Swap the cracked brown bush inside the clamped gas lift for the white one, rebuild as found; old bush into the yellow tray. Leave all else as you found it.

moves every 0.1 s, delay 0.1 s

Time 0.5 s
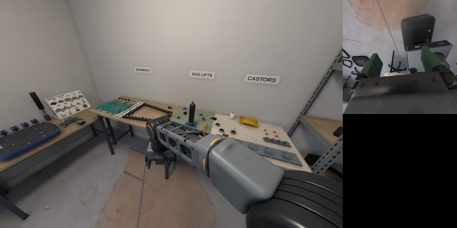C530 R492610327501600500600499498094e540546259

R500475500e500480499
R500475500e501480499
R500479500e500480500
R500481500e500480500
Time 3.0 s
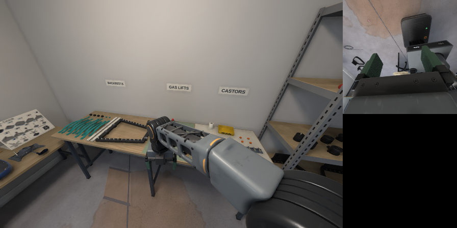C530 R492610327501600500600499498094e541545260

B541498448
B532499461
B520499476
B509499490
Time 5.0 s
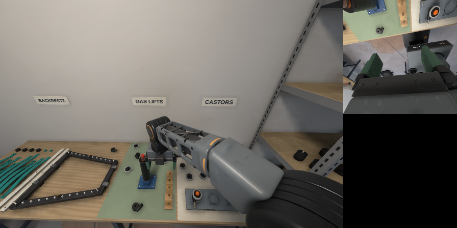C530 R492610327501600499600499498094e540545260

hold
hold
R499500501500500500466
R494500506500502500500
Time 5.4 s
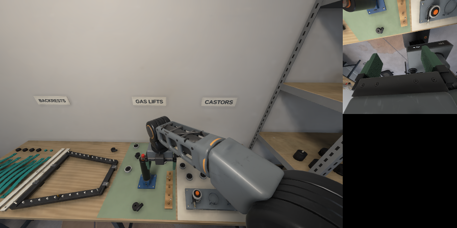C530 R492610327501600500600499498094e540545260

R488501512500505500500
R480502521500507500500
R473502528500510500500
R468502532500512500500
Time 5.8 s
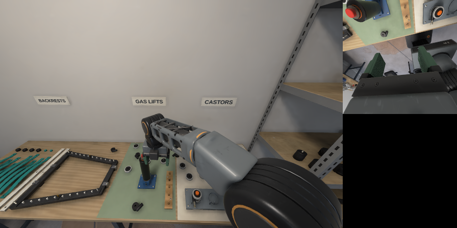C530 R485611334501600499599499490076e536546266

R466502534501512501500
R466502535501512501500
R467503534500512501500
R471506530500511500500
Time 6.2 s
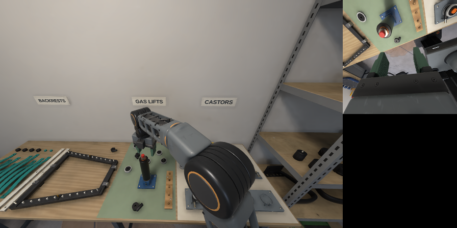C530 R470612349500600500596499471060e524552281

R476508525501509500500
R485510515501506501500
R493512507
R498509503
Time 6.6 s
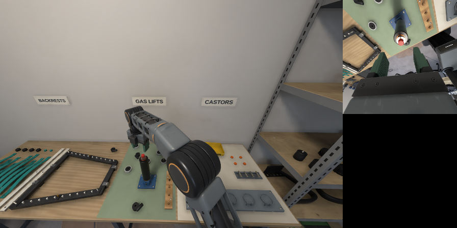C530 R462616358500600500592500460060e514561291

R500505501500500500500
hold
hold
R500500500
hold
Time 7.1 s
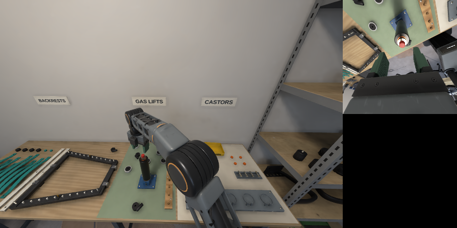C530 R461618358500600500592500460060e514561292

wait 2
R502507499500500500470
R503515499
R504523499
R503527499
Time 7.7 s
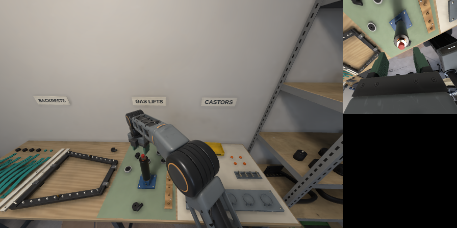C530 R462621358500600500592500460060e514561292

R502523499
R501516499
R501509500
R500504500
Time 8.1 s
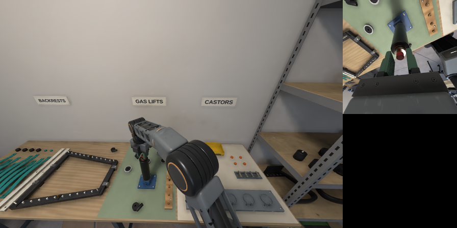C530 R463631358500600500592500460030e514562293

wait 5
R500500500500500500470
hold
hold
hold
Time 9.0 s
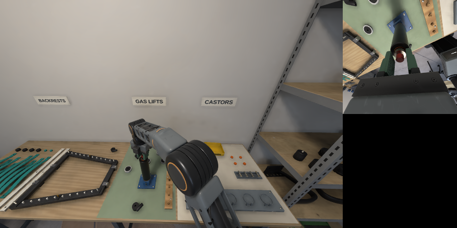C530 R463632358500600500592500460030e514562293

hold
hold
hold
hold
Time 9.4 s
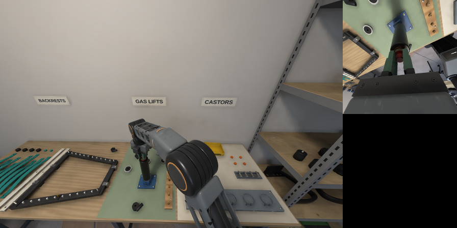C530 R463632358500600500592500460016e514562293

R500498500
R500493500
R500487500
R501478499
R502484495
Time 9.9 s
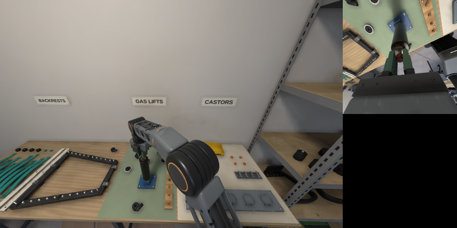C530 R463628358500600500592500460016e514562293

R504492490
R507503482
R511516474
R512527470
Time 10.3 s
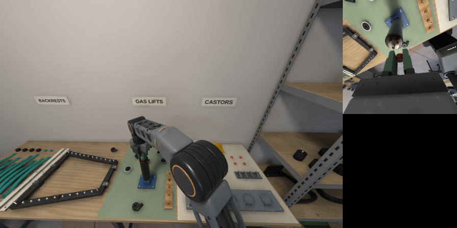C530 R465627352500600500592500460016e516558288

R513533469
R512537470
R511540473
R510542476
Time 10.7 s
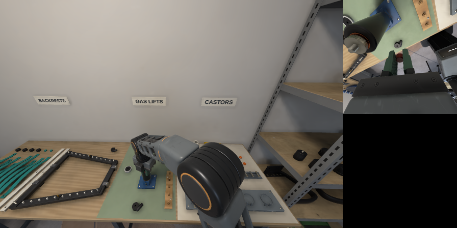C530 R470642338500600500592500460016e520554282

R509543478
R508545480
R507546482
R506547485
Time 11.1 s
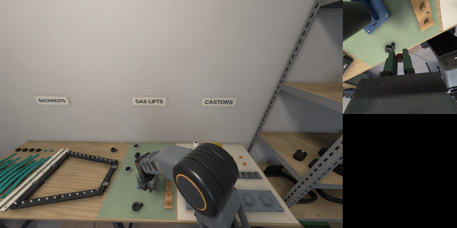C530 R474662329500600500592500460016e518554282

R505548488
R503547492
R502544495
R501537497
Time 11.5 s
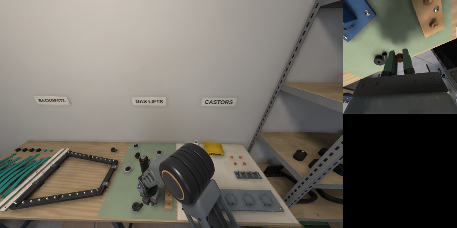C530 R476683324500600500592500460016e510561289

R500526499
R500515500
R500507500
R500503500
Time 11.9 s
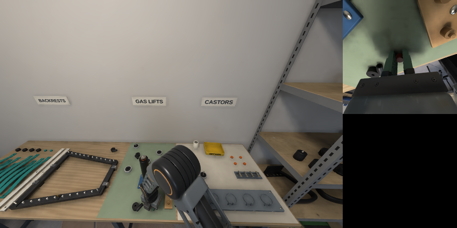C530 R476693323500600500592500460016e505568294

hold
hold
R500500500
hold
hold
hold
R500500500500500500514
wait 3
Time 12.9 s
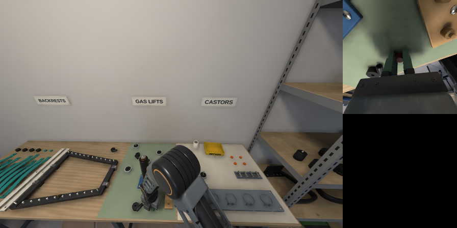C530 R476693323500600500592500460018e505568294

hold
hold
R500497500
R500489500
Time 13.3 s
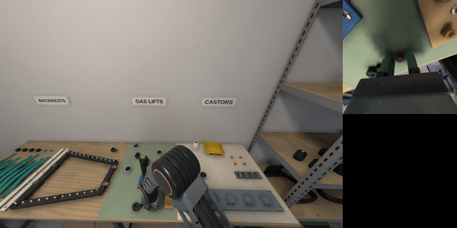C530 R476693323500600500592500460030e505568294

R500478501500503500508
R499465504500507500500
R497456508500511500500
R496451512500513500500
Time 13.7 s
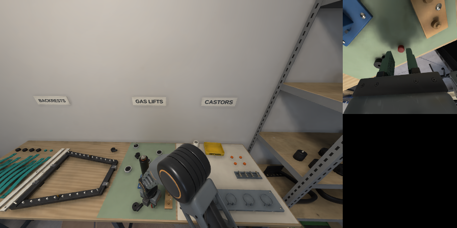C530 R476681325500600500589500454030e509563290

R495450514500513500500
R494450515499513500500
R494450515499513500500
R494451515500513500500
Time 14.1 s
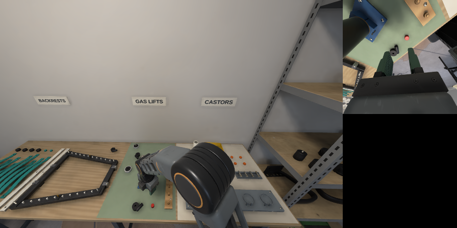C530 R473659331500600500577500437038e517555283

R494451515500514500500
R493451517500514500500
R492454521500514500500
R489460528500514500500
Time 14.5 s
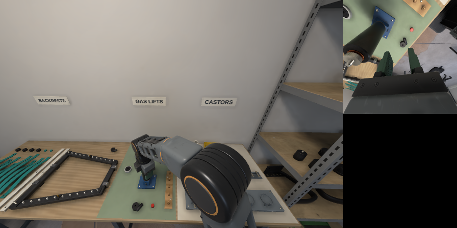C530 R470637338499600500562500422038e522552280

R486470535500514499500
R485483538500513499500
R486496534500512500500
R491511523500510501500
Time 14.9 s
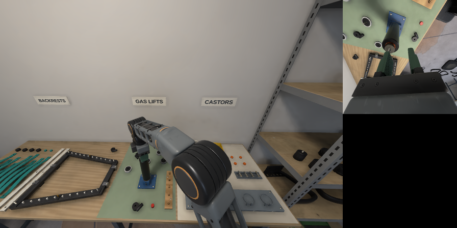C530 R465625353500600500545500410038e517557287

R495521512500507500500
R498522504500503500500
R499518500
R500511500
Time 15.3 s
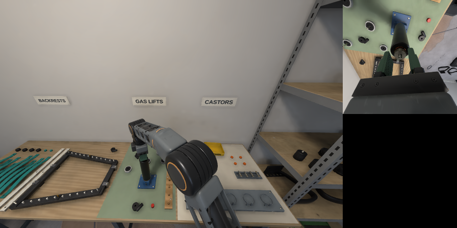C530 R463633358500600499536499407038e514562293

R500506500
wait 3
R500500500500500500462
hold
hold
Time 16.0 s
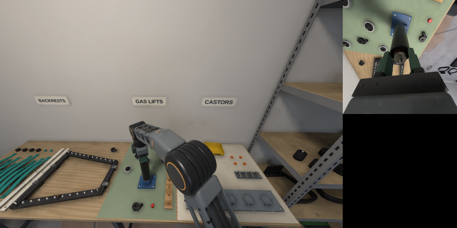C530 R463635358500600500537500407038e513563294

hold
hold
hold
R500499501501492500500
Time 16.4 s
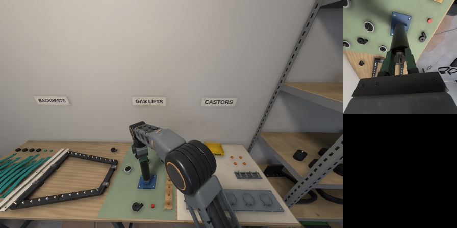C530 R463635358500600499537499407026e513563294

R500499501501472500500
R500499501500456500500
R500499501500450500500
R500499501501449500500
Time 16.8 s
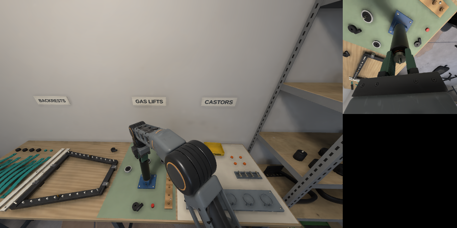C530 R463635358500600500568500427026e513563294

R500499501501449500500
R500499501500449500500
R500499501500449500500
R500498501500448500500
